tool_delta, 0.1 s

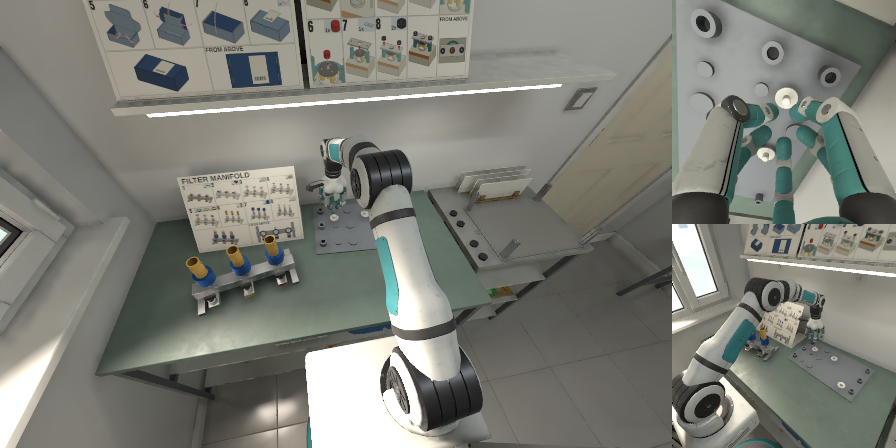R -11 703 724, 0 100 0, 44 0 90, 29, tips 0 -23 147, 21 -7 146, 13 18 146, -13 18 147, -21 -7 146. Base. Camera 817, 0 76 66, 100 0 0

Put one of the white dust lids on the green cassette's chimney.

R499507503499500499501t500501500i500500500m500501500r500500500l499500500
